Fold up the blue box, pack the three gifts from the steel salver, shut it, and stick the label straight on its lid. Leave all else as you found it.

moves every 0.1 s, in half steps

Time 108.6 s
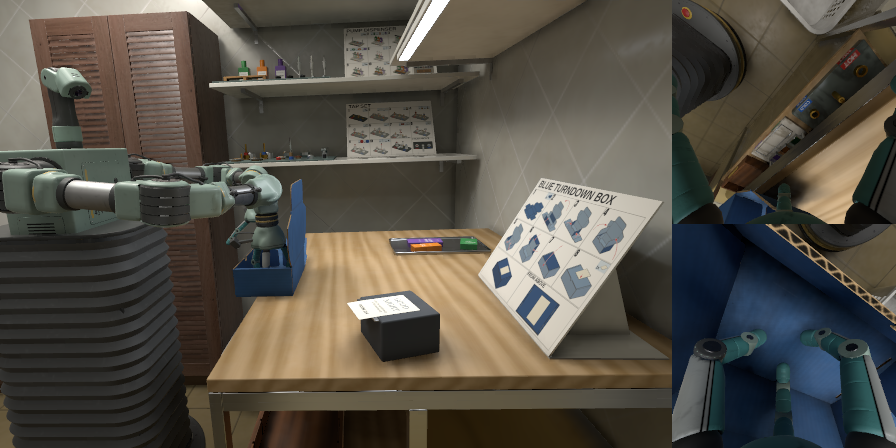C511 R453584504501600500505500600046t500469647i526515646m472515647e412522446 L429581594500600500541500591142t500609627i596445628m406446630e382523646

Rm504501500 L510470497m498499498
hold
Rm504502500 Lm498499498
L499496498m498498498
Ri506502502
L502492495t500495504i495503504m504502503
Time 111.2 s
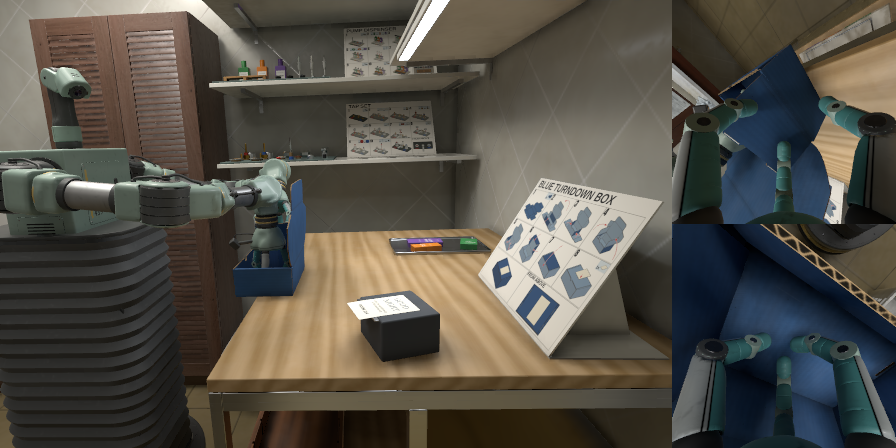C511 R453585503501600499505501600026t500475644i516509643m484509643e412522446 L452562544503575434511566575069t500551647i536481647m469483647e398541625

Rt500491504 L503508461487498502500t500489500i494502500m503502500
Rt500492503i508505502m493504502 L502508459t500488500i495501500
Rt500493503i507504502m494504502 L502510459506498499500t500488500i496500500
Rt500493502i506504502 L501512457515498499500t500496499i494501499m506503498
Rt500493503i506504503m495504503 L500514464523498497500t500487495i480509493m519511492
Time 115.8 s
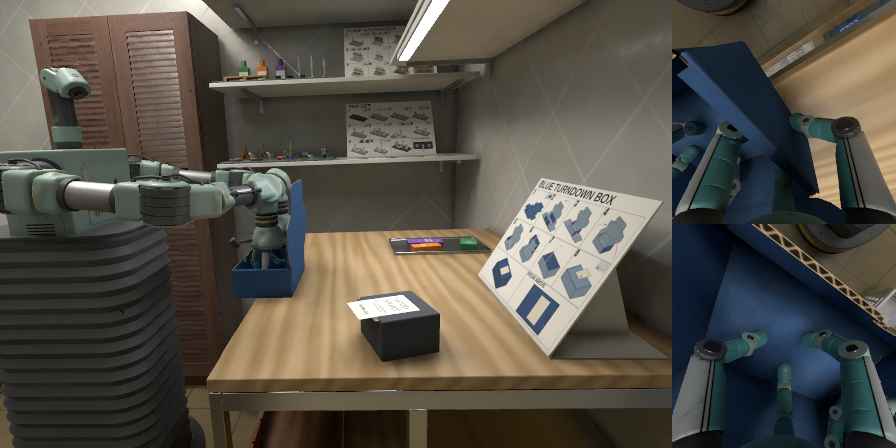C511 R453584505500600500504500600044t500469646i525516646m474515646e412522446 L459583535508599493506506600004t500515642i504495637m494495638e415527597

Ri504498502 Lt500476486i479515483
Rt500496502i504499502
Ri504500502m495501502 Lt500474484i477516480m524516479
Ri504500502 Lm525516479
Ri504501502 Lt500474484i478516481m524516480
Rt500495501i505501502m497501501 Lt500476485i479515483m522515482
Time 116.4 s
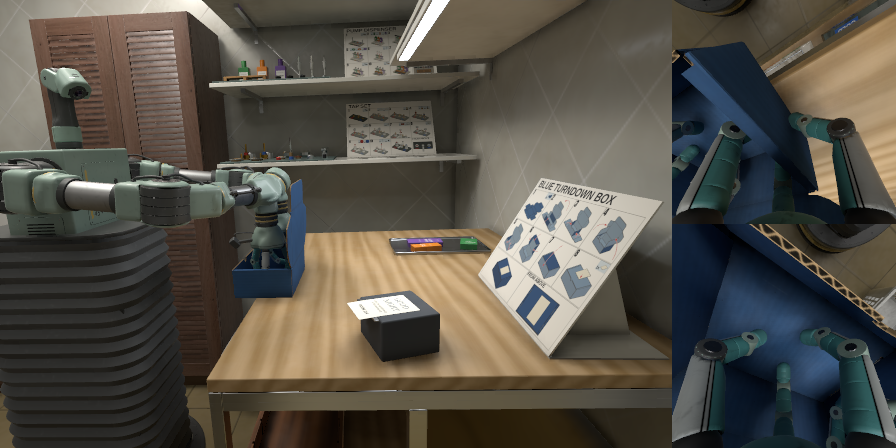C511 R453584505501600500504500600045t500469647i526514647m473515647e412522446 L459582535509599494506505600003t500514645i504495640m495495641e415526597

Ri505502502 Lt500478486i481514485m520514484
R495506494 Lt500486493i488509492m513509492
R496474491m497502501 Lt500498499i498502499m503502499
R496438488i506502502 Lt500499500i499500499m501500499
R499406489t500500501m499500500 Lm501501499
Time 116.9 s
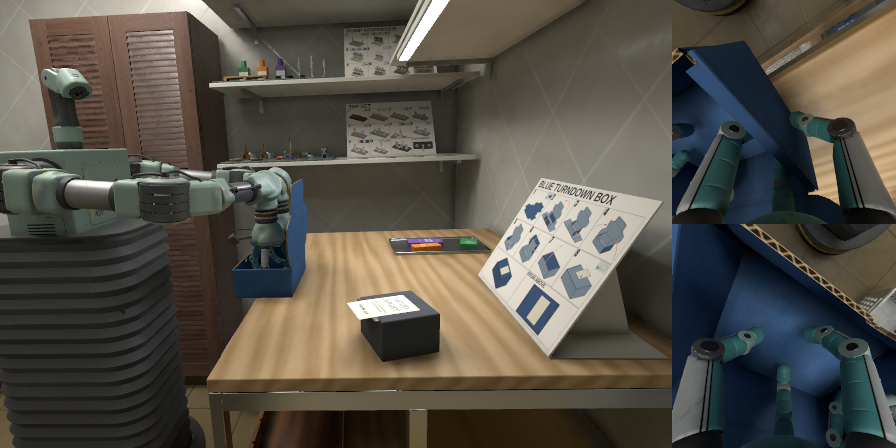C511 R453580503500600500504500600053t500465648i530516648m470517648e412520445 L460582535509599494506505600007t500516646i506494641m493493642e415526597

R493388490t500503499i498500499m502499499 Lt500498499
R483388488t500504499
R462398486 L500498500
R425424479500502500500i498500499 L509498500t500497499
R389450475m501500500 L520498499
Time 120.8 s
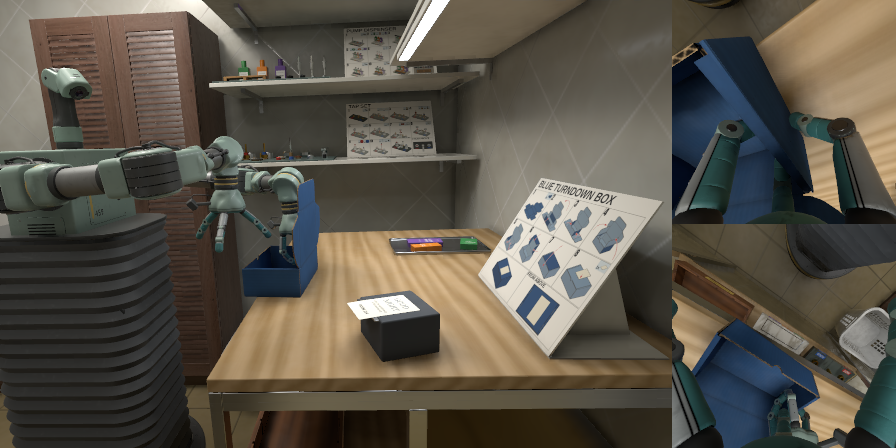C511 R426560506497600498496502600142t500391627i595555629m405555629e410506439 L469582535508599494505505600006t500515645i507494641m494494641e417525591

R496504520500494500500 Lm506512493
R497504521498494501500 Lt500489495
R495504521498494501500 Li498501499
R496504520499494503500
R496504520501494502500 Lt500489494
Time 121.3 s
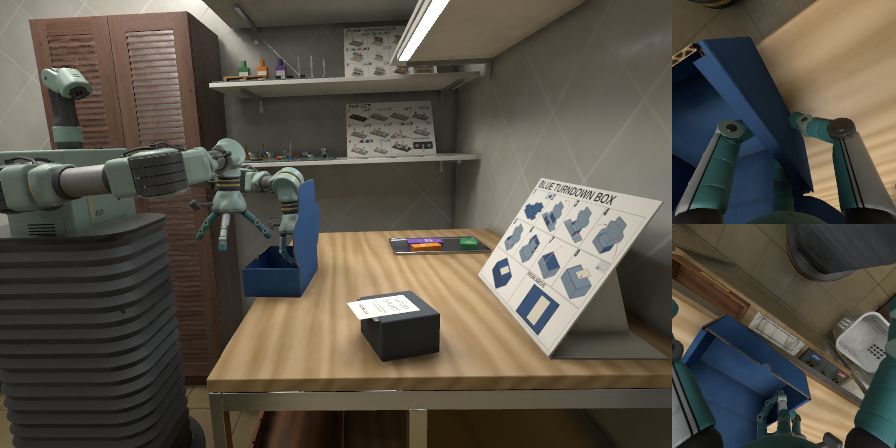C511 R426561510496600497492503600142t500391627i595555629m405555629e411507443 L469582535508599494505505600006t500515645i507494641m495494641e417525591

R496506520501494502500 Lm506513493
R496506520498494501500 Lt500488494
R496504520498494501500
R496504520498494501500
R496504520499494503500 Li499501499
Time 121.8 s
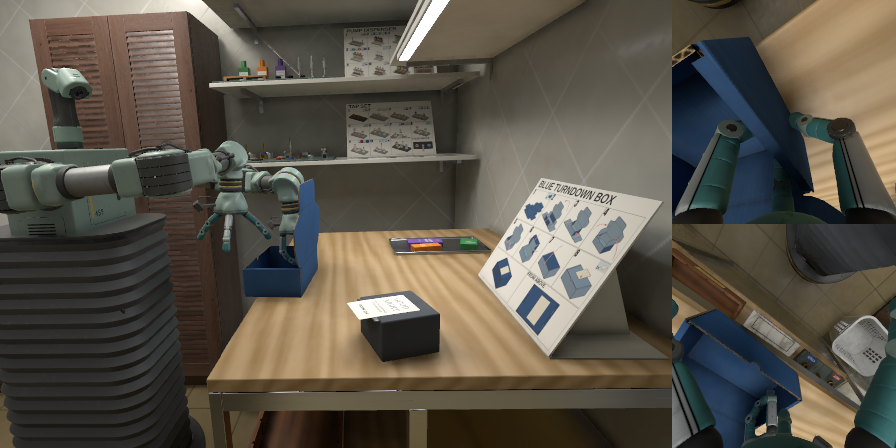C511 R426562514495600496487503599142t500391627i595555629m405555629e412507447 L469582535508599494505505600006t500514645i507493641m495494641e417525591

R496506520499494503500 Lm506514492
R508510521
R522516522500498500500
R534522523 Lt500487494
R535526521
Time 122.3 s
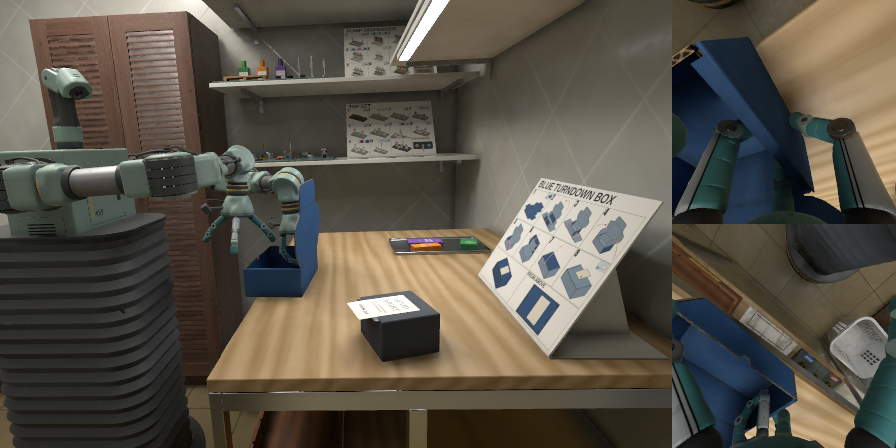C511 R429566518494600495485504599142t500391627i595555629m405555629e413509453 L469582535508599495505505600006t500514645i508493641m495494641e417525591

R524526513
R509526504 Lt500487493m506515492
R498526496
R492526493
R489528492 Lm507515492
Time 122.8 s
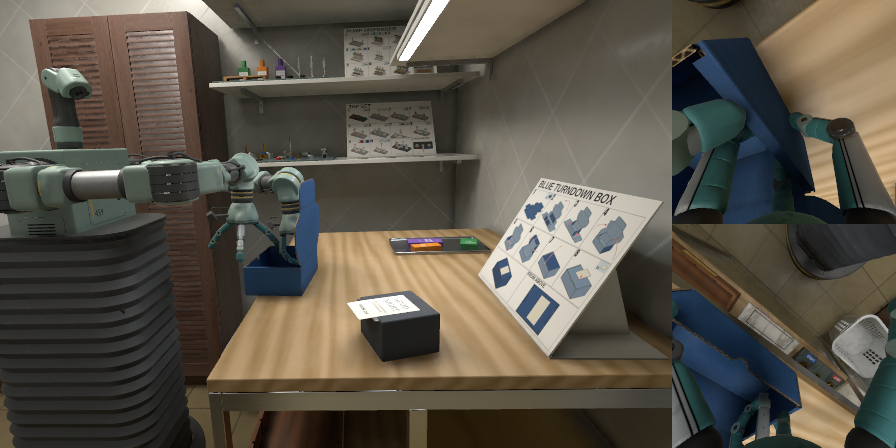C511 R431571519495600496485503599142t500391627i595555629m403556627e414512454 L469582535509599495505505600006t500514645i508493641m495494641e417525591

R489532492
R487534493
R487536493m505498504 Li498501499m507515491
R489532492m506496506
Rm509495508 Lt500486492m507516491
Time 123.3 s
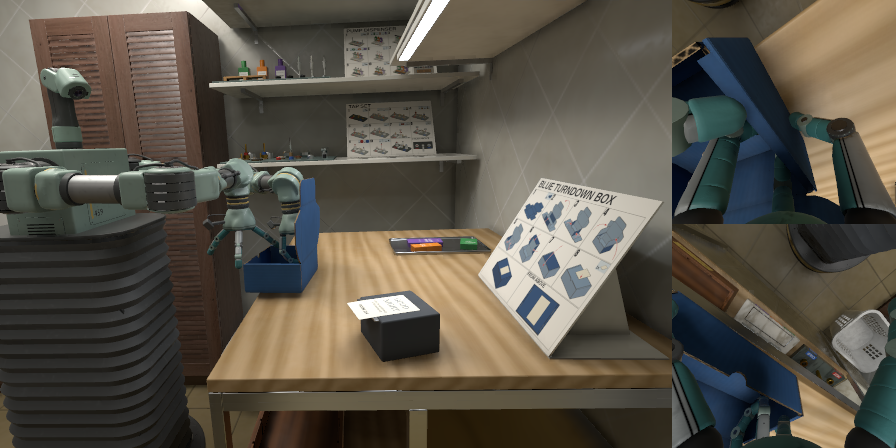C511 R431574519500600500485500599142t500391627i595555629m399558623e413516451 L469582535509599495505505600006t500515645i508494641m495494641e417525591

Rm510494509
Rm511494510 Lm508516491
Rm512493510
Rm513493510
Rm514493511 Lm508516490
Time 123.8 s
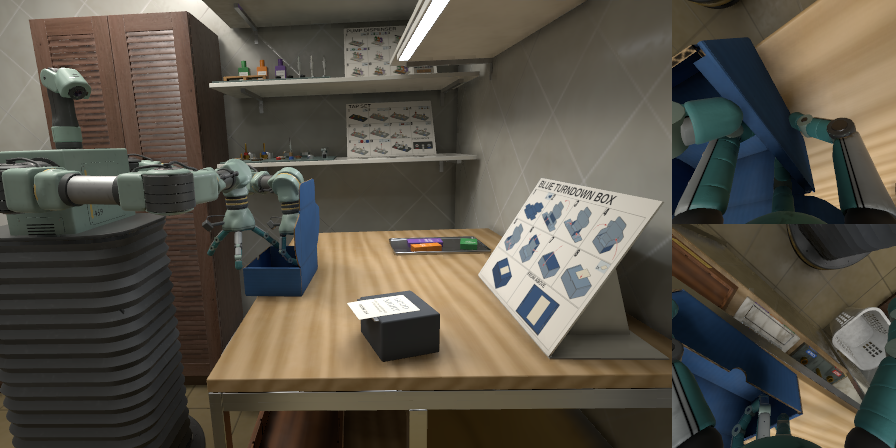C511 R431574519502600501485499599142t500391627i595555629m401556625e413516450 L469582535509599495505505600006t500514645i508494641m495494641e417525591

Rm515493510 Lt500485492
Rm515494510
Li497501499
Rm515494509
Rt500502501i498499501m514494509 Lt500493497i507498504m499512499
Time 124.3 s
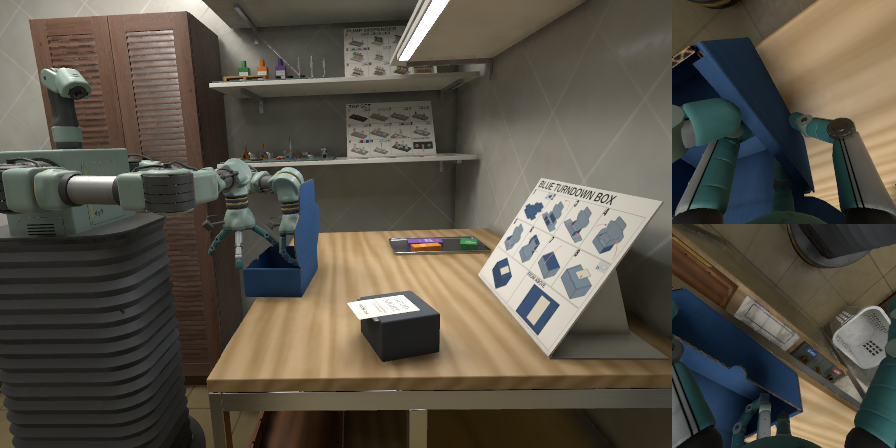C511 R431574519502600502486498599142t500391627i594555629m402556627e413516450 L469582535508599495505505600006t500514645i508493641m495494641e417525591

R483504493489498514500t500510509i490494507m515493510 Lt500501501i511496506m496504504
R478478491493498508500t500512510i489493508m514493510 Lt500503502m495501505
R460454478495500507500t500512510i489494509 Lt500503501m497501503
R442438464495502507500t500513509i490494507m511494508 Lm500502502
R424430446495504507500t500512508i489494508m503498503e489464452 Lm502503501
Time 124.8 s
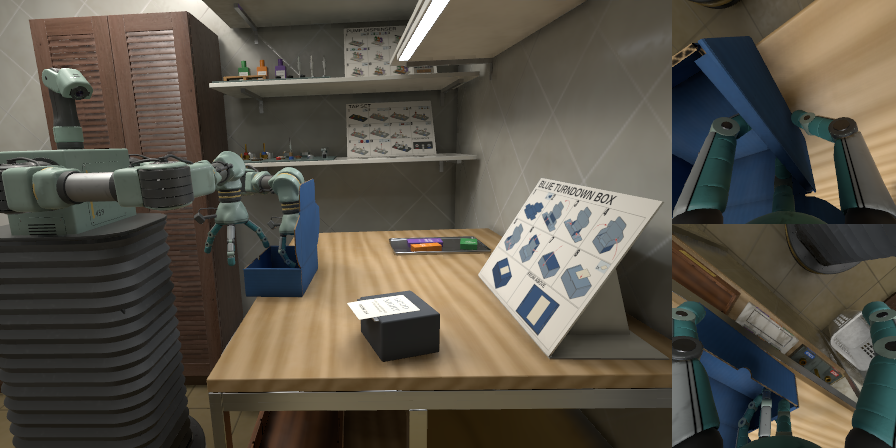C511 R425567515500600501486499599142t500408641i580546640m416548637e413513447 L469582535508599494505505600017t500519647i518490647m492494647e417525591

R410436431493506508500t500511507i489493507m497502498e486474445 Lm503503500
R414446413491500509500t500509504i491495505e479476428 Lm504504500
R428450400493494508500t500508503i491495503e471472416 Lt500496499i494503498m504504497
R452454386496482506500t500507501i491495501 Lt500492497i490506495m508506494
R474456377499472503500i489493500m498501498 Lt500489495i487508493m511507491
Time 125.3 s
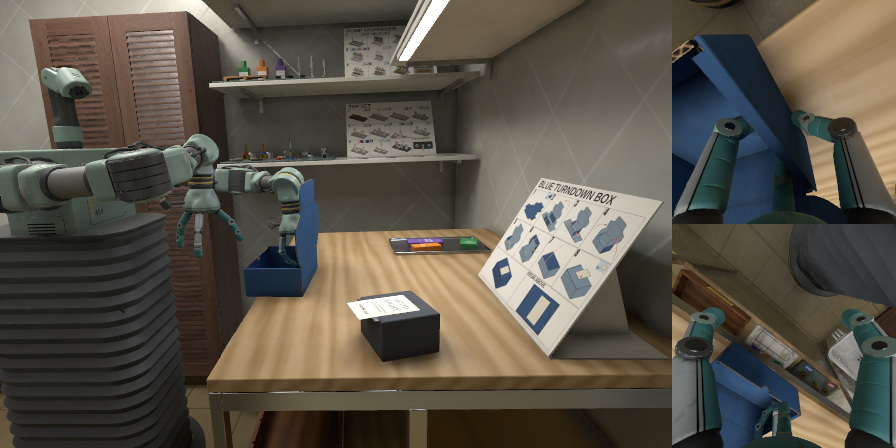C511 R411557496496600497483503598142t500422647i565537647m413551635e408507431 L469582535508599494505505600009t500517646i512493644m496495646e417525591

R491458370501464502500t500503500i490494500 L497496499
R499460369502462499500i490494500 Lt500491496i494503497m509508493
R502462369502462499500t500501500i489494500
R502462369504462498500t500503500i489494500
R503460371504460498500t500508500i489494500 Li495503498
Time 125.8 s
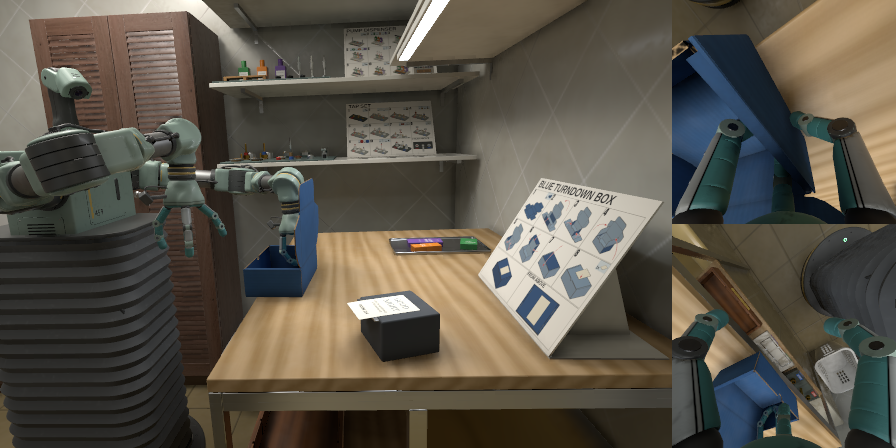C511 R411549469497600498457501590139t500426647i549528647m411551633e393499407 L469582535508599494505505600006t500516646i509495643m497495645e417525591

R503460371504460498500t500508500i489494500
R503460371501460497500t500507500i489494500
R503460371501460497500t500505500i490494500
R503460371501460497500t500504500i490494500
R503460371504460498500t500504500i490494500
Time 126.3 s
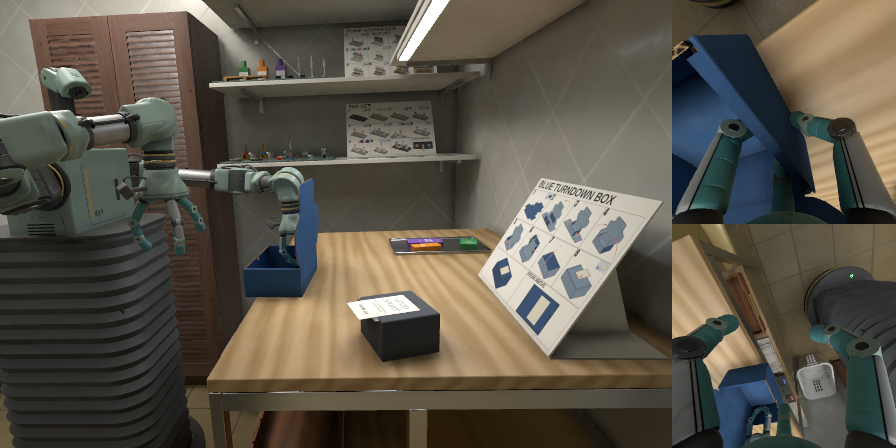C511 R412542443499600499434500575120t500437647i534519647m411551633e372495390 L469582535508599494505505600006t500516646i509495643m497495645e417525591

R502470401502470499500t500504500i490494500
R500480442t500504500i496497500
R499492480499492498500t500505500i496497500
Rt500505500i497499500
Rt500505500
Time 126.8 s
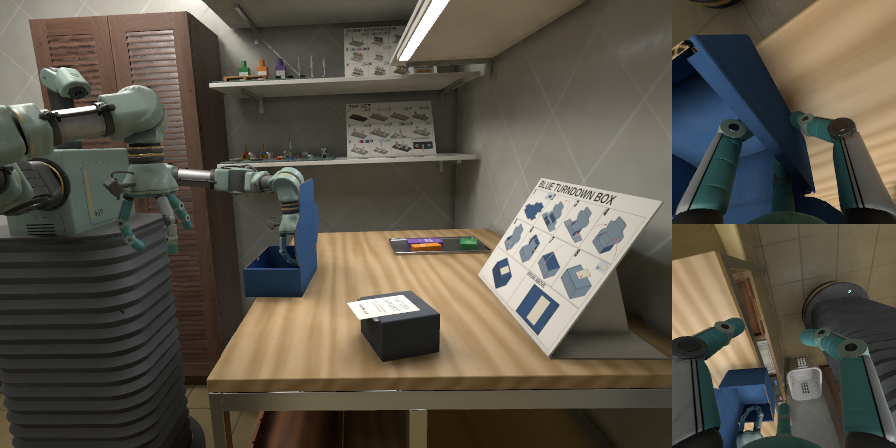C511 R413539432500600500426500568109t500444647i525515647m411551633e363494384 L469582535508599494505505600006t500516646i509495643m497495645e417525591

Rt500504500
Rt500504500
Rt500504500
B503500500
Rt500503500 B512501500
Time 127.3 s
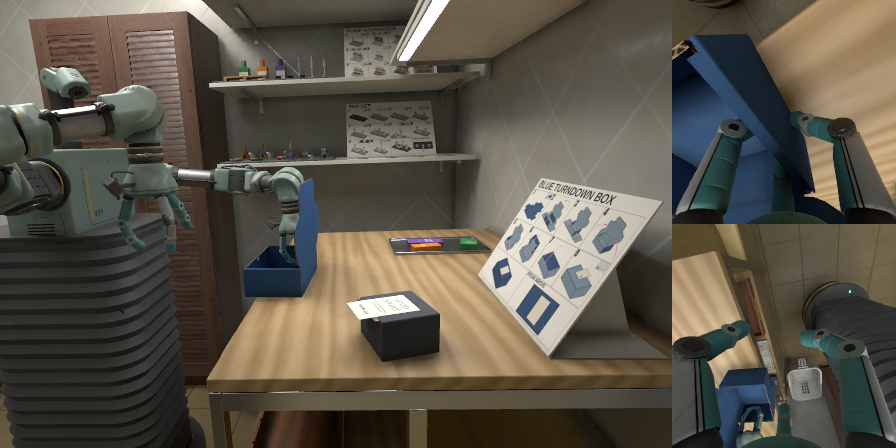C511 R413539432500600500426500567105t500449647i524514647m411551633e363494384 L469582535509599495505505600006t500516646i509495643m497495645e417525591

Rt500503500 B524501500
B535502500
Rt500502500 B543502500
B549503500
Rt500501500 B550503500
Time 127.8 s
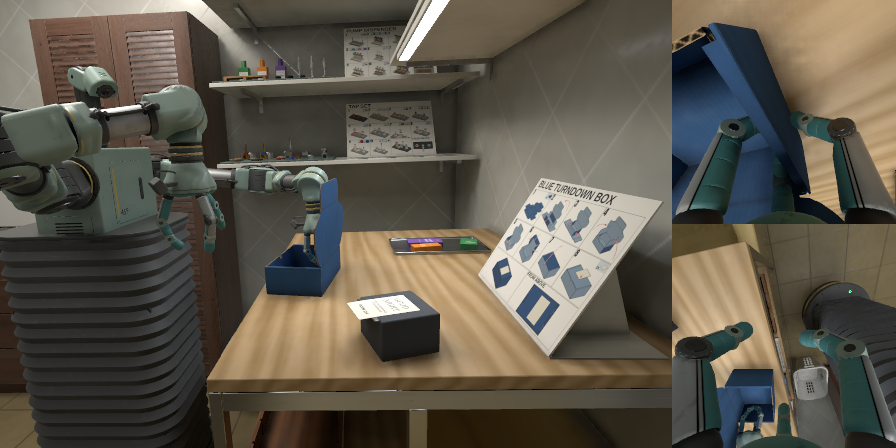C511 R433539433500600500426500567103t500452647i524514647m411551633e381494385 L489583535508600494505505600006t500516646i509495643m497494645e434525590

Rt500493500i496497499m504498503 B547503500
Rt500496500i492495497m508495506 B540502500
Rt500499500i501500500m507496506 B532502500
Rt500505500m511494509 B521501500
Rm510494508
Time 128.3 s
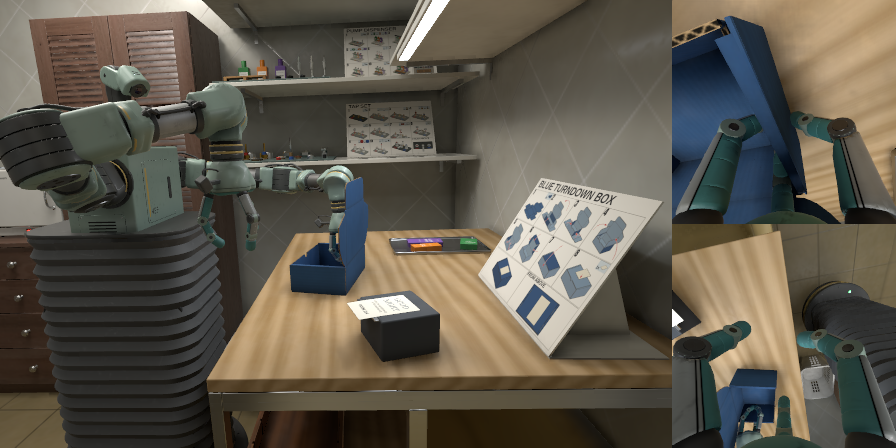C511 R450539433500600500426500567095t500451647i523513646m421546641e398494385 L506583535508600494505505600006t500516646i510496643m497494645e453525592

Rt500504500m511493507 Lm507510494
Rt500504500m512493504
Rt500511500m512493502
Rt500511499m511494500
Rt500512499m510495499
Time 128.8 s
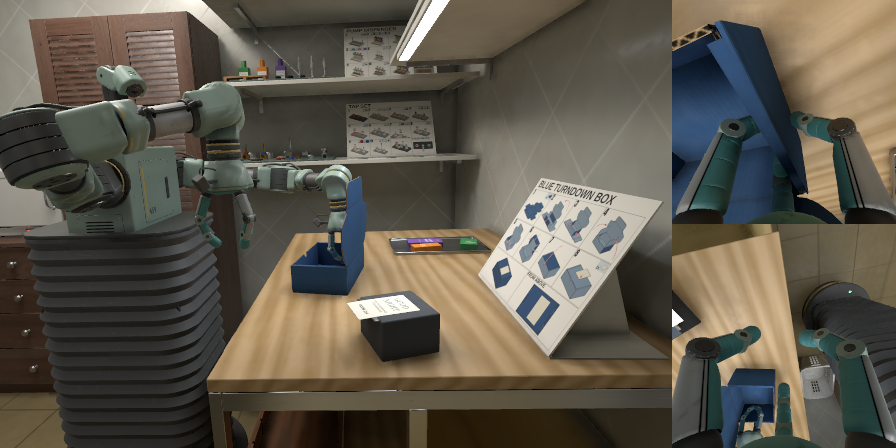C511 R449539433500600500426500568074t500463647i524514646m439535647e399494385 L505582535508599494505505600006t500516646i510496643m497494645e453525591

Rt500506500m510495500
R496496502t500505500m510494500
Rt500504500m511493500
Rt500504500m510494500
Rm511494500 Lm507511494
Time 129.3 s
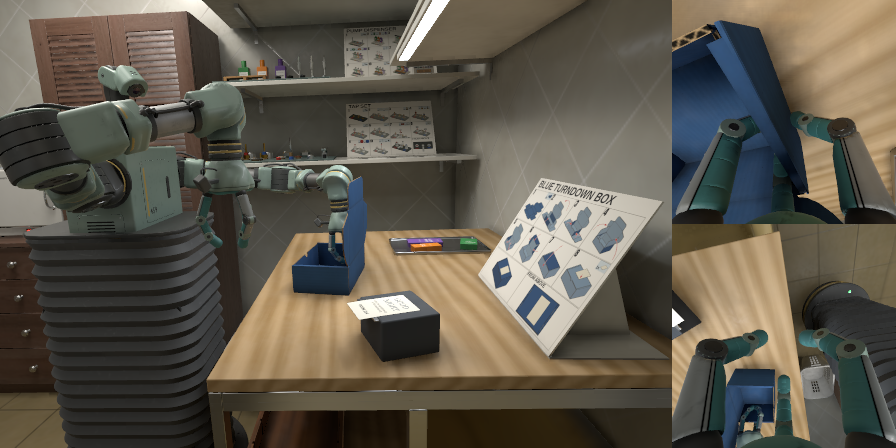C511 R449539433500600500426500568057t500471647i524514646m454527646e399494385 L505582535509599494505505600006t500516646i509496643m497494645e453525591

Rm511494500
Rm510494500
Rm510494500
Rm510494500
Rm510494500 L493496504500492500500
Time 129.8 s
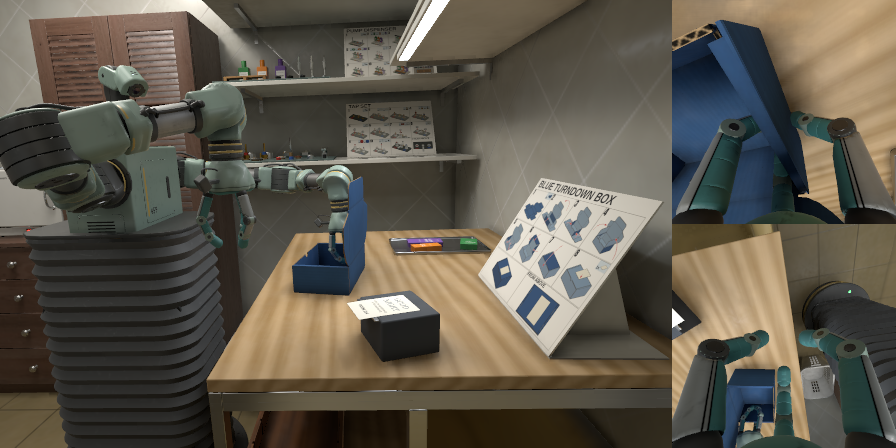C511 R449539433500600500426500568045t500472647i524514646m469518647e399494385 L505582535508599494505505600006t500516646i509496643m497495645e453525591

Rt500503499i497498499m502499499 L485496505500482500500
Rt500507498i492495497m504497498 L479496506500470500500
Rt500501500i499500500m501499500 L475498508500466500500
Rt500502499i497499499m506497499 L479498508500470500500
Rt500496501i505503502m503499501
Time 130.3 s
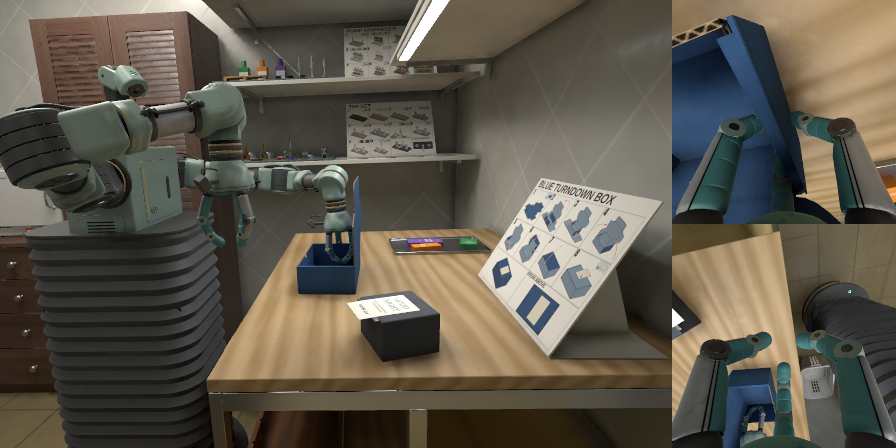C511 R449539433500600500426500568035t500476645i520512645m475514646e399494385 L502582536509599496486505599006t500516646i510496643m497495645e453526593

Rm502499501
hold
Lm506512493
hold
hold
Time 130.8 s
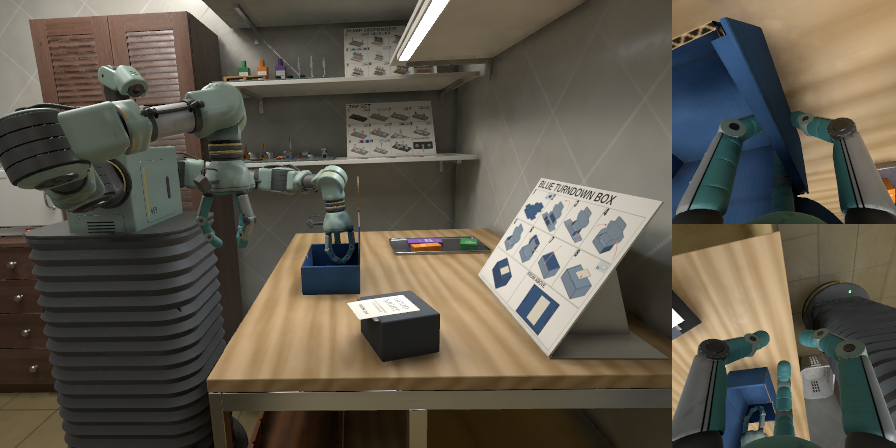C511 R449539433500600500426500568040t500472646i524514647m476514647e399494385 L502582536509600497485505599006t500516646i510496643m497495645e452526594

hold
hold
hold
L494496501t500494497i496501498m505507496
L491496500t500498499i499500499m501502499
L487496497t500501500i501500500m499500500
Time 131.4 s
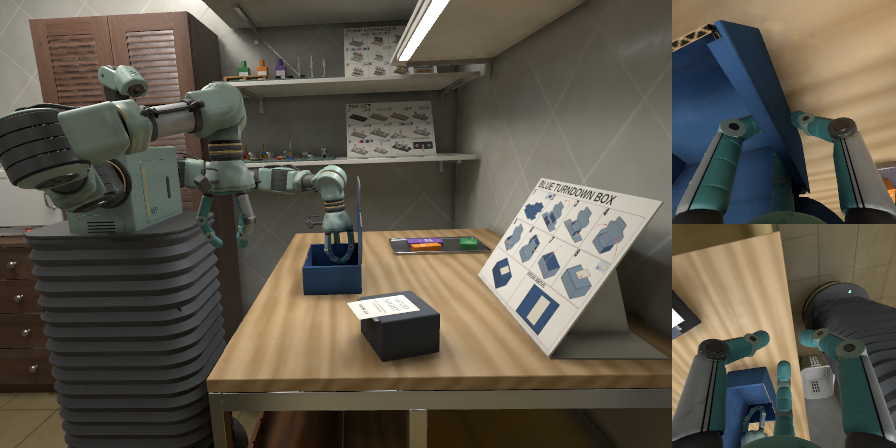C511 R449539433500600500426500568040t500472646i524514647m476514647e399494385 L501582536509600497485505599007t500517646i510496643m497494645e452526594

L487498497t500502500i502499500m498499500
L487498496t500503500i503498500m497499500
L487494497t500504500i504497501m495498500
L488470499t500514500i513492502m478490500
L489444501t500514500i513492503m479490501
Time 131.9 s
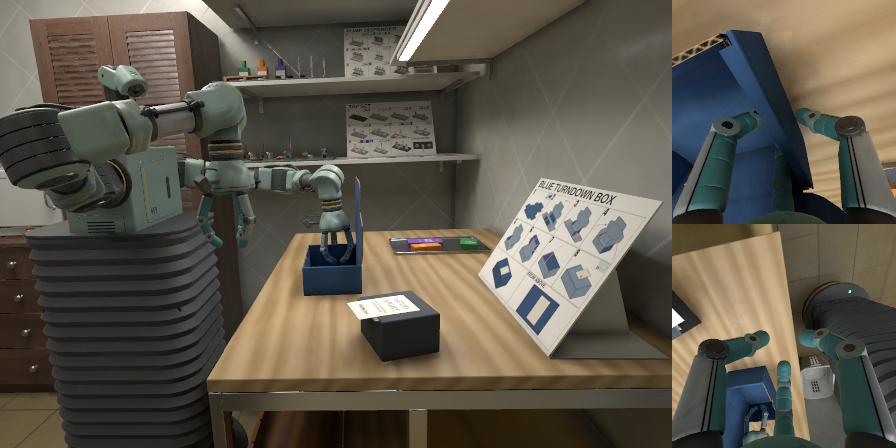C511 R449539433500600500426500568040t500472646i524514647m476514647e399494385 L499580535509600497485505599028t500527646i518491645m485489646e452526594

L492422502t500508500i511493502m483493501
L492416502t500501500
L492414502
L492418502i502498500
L492440502
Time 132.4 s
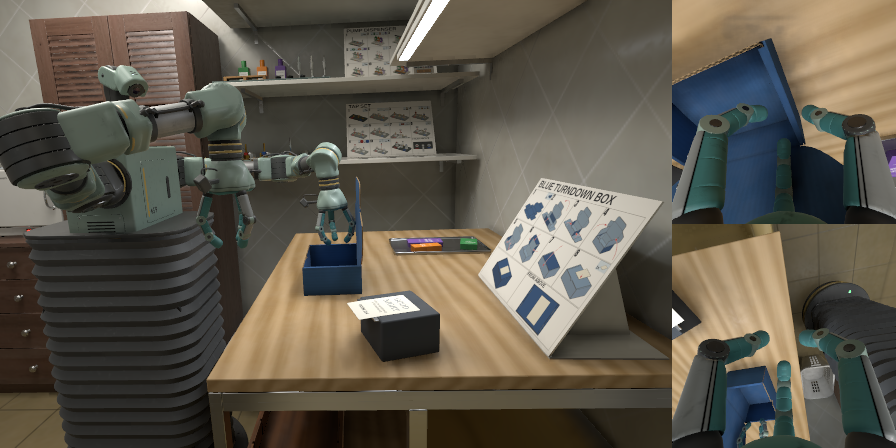C511 R449539433500600500426500568040t500472646i524514647m476514647e399494385 L498564535509599497485505599046t500532646i527485646m473484646e453515595

L495466503
hold
hold
hold
L492496538500532500500
L485494572501564502500
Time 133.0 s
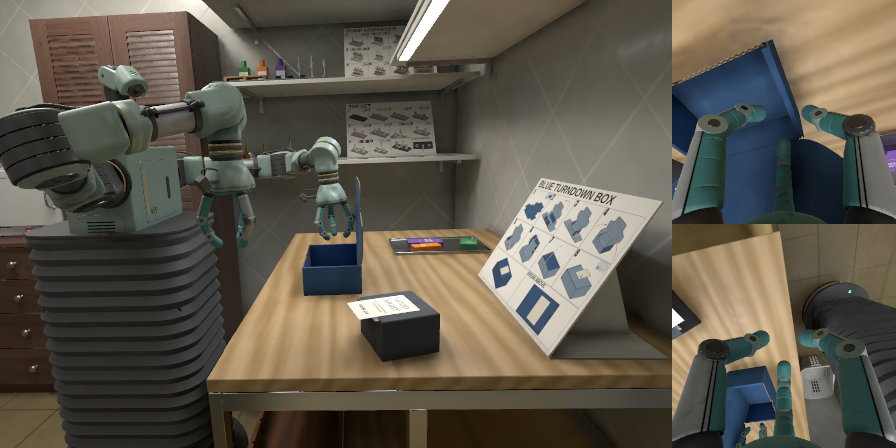C511 R449539433500600500426500568040t500472646i524514647m476514647e399494385 L497562535509600496487505599047t500532646i527484646m473484646e453513596

L481492606501592502500
L479490614502602504500
L479490615504604503500
L479490614504606503500
L478492612505606502500
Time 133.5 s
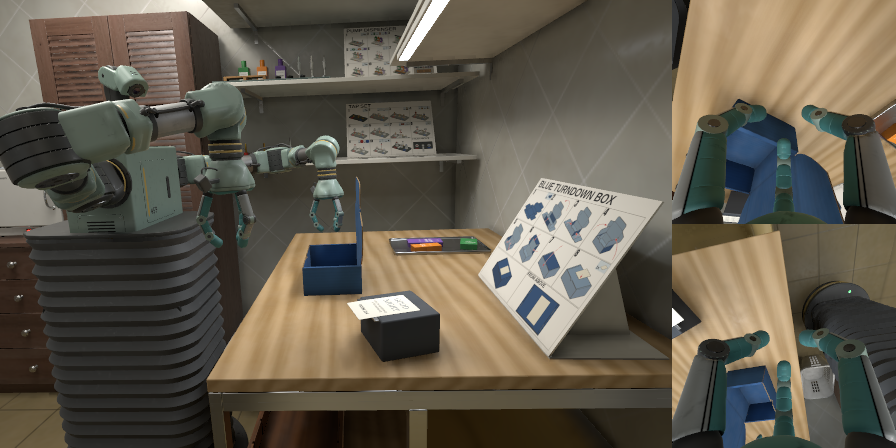C511 R449539433500600500426500567040t500472646i524514647m476514647e399494385 L494560557504600494552503585047t500532646i527484646m473484646e446508614

L478490612504606500500
L478492612504606500500
L479490614504606500500
L479492614504604500500
L479492614504604500500
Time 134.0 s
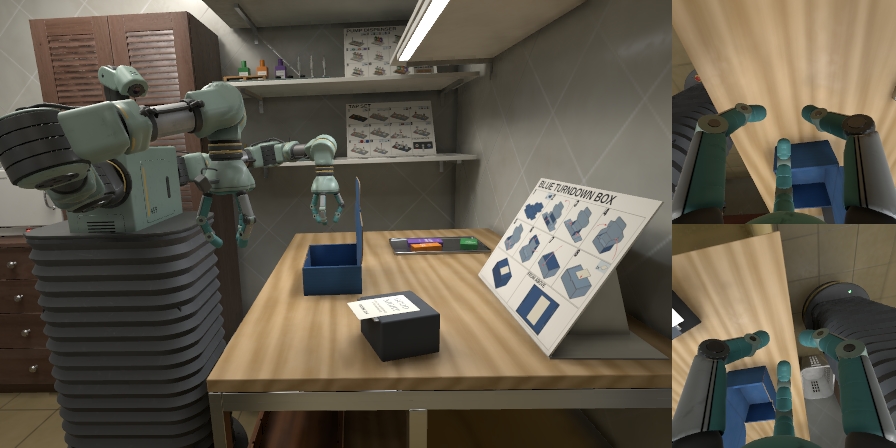C511 R449539433500600500426500568040t500472646i524514647m476514647e399494385 L490559580500600496596502527047t500532646i527484646m473484646e436503629

L478492612504604498500
L478490612504606498500
L478490612503606496500
L478490612503606496500
L478490612503606496500
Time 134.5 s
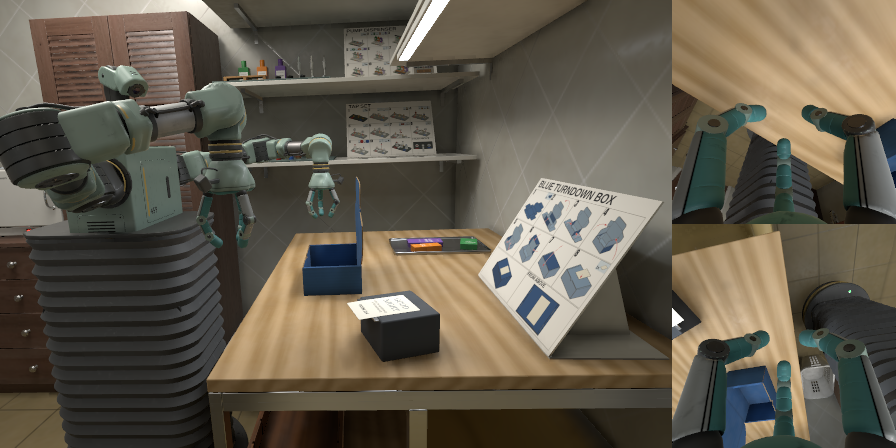C511 R449539433500600500426500568040t500472646i524514647m476514647e399494385 L486558603499600498590500456047t500532646i527484646m473484646e425499640

L479492606503600496500
L485494577503572496500
L491496540502540499500
hold
hold
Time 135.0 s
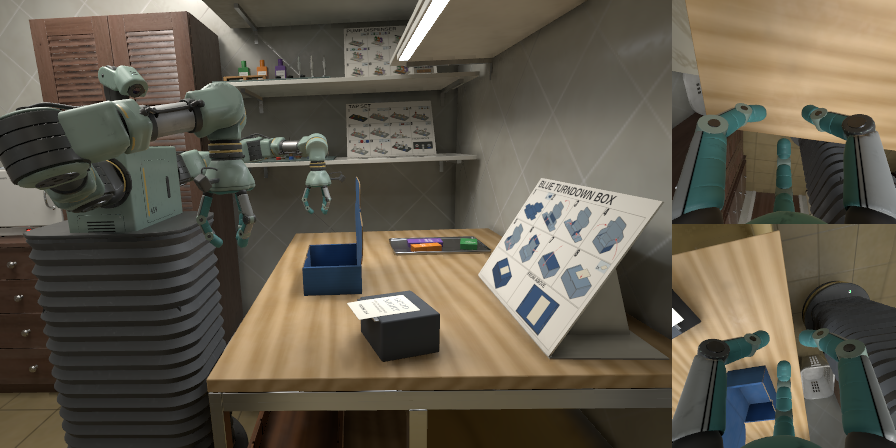C511 R449539433500600500426500568040t500472646i524514647m476514647e399494385 L483557617500600499560499420047t500532646i527484646m473484646e418498645

hold
hold
hold
hold
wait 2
B500501497
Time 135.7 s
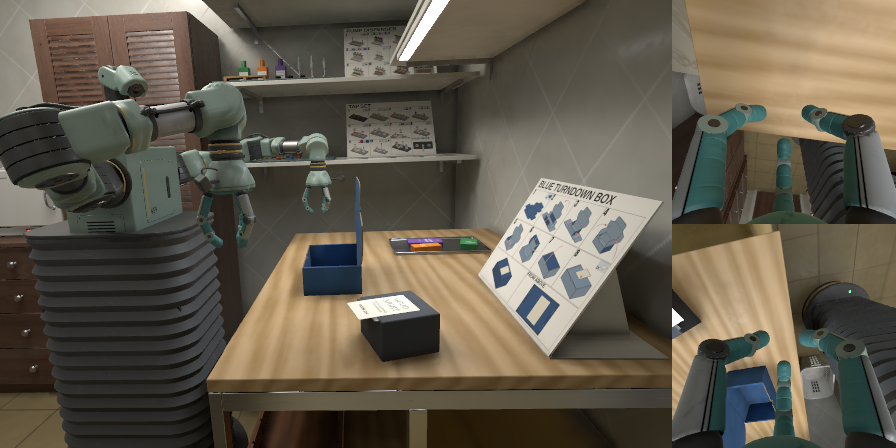C511 R449539433500600500426500568040t500472646i524514647m476514647e399494385 L483557617500600500560500420047t500532646i527484646m473484646e418498645

B500505489
B501511477
B502517464
B502523451
B503528441
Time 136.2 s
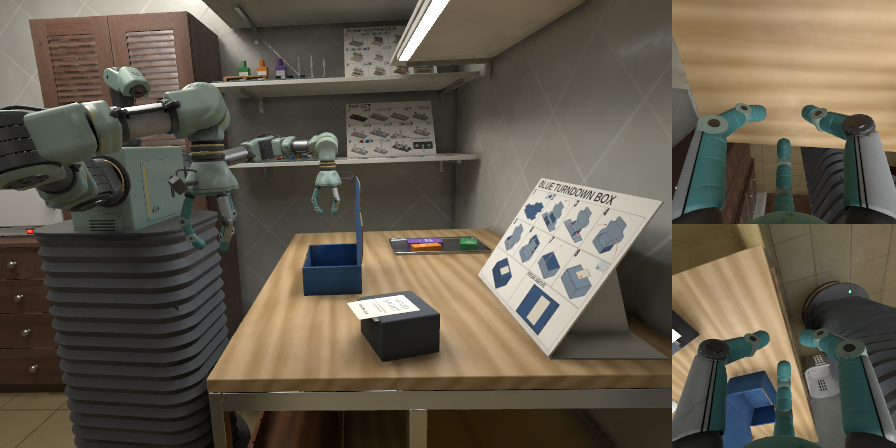C511 R440539430500600500434500575040t500472646i524514647m476514647e388494387 L494557609500600500551500414047t500532646i527484646m473484646e430498645

B504532432
L496498502 B505535425
B505537419
B505539416
B505539415
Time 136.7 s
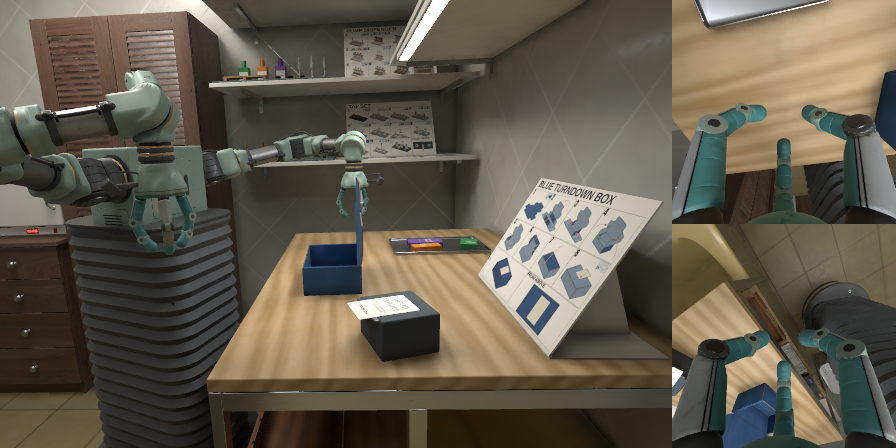C511 R417539427500600500457500590040t500472646i524514647m476514647e356494399 L517557585500600500526500403047t500532646i527484646m473484646e464498637

B505538417
B505537420
B504535425
B504531432
B503527442
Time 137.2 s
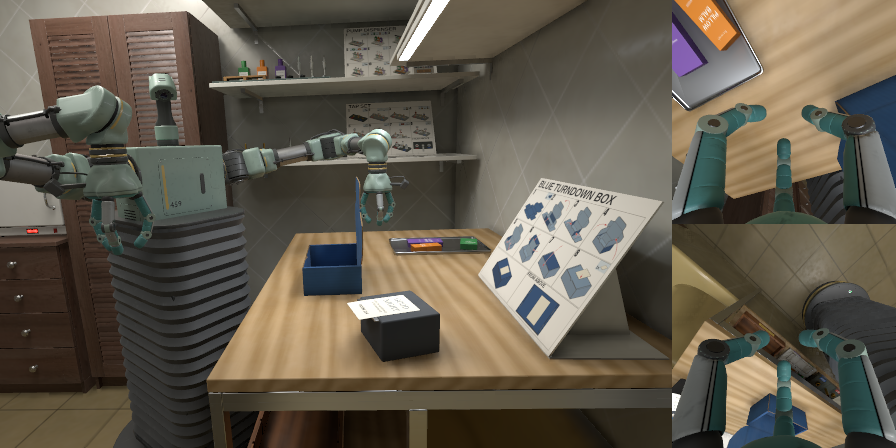C511 R395539431500600500481500598040t500472646i524514647m476514647e328494420 L533557557500600500500500400047t500532646i527484646m473484646e496498620

B502522453
B501517464
B501510477
B501505489
hold
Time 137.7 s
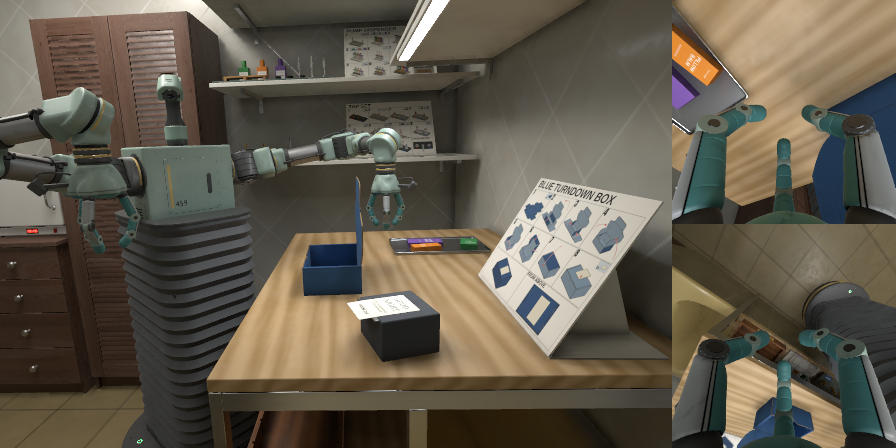C511 R388539433500600500491500600040t500472646i524514647m476514647e318494431 L536557546500600500491500400047t500532646i527484646m473484646e507498611

hold
hold
hold
hold
L526504534
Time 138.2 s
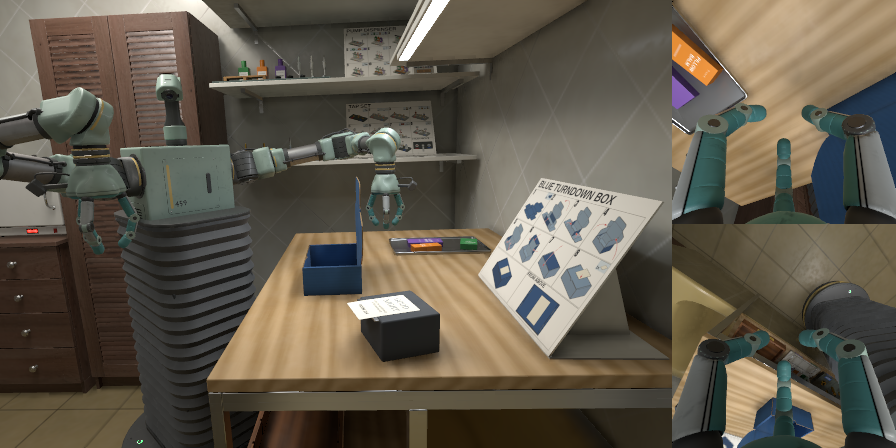C511 R388539433500600500491500600040t500472646i524514647m476514647e318494431 L536557546500600500491500400047t500532646i527484646m473484646e507498611

L550510564
L573516593
L580516601
L581518603
L581518603
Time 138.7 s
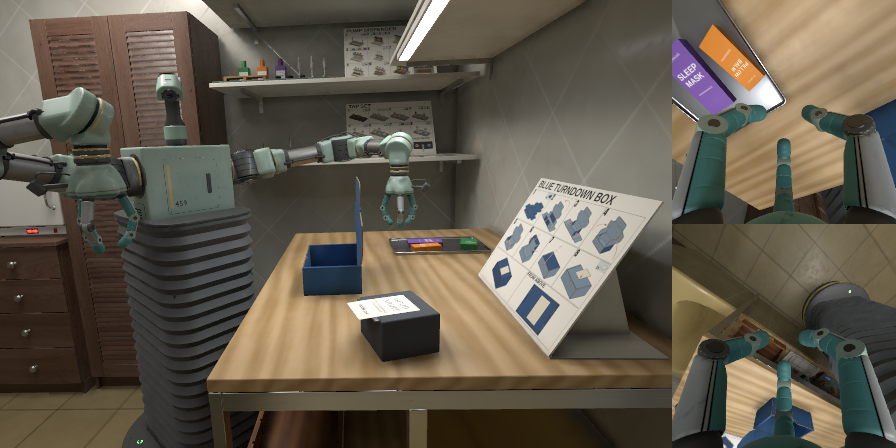C511 R388539433500600500491500600040t500472646i524514647m476514647e318494431 L551560564499600500491500400047t500532646i527484646m473484646e506500618

L580518601
L580516601
L580516601
L580516601
L577518600501502497500
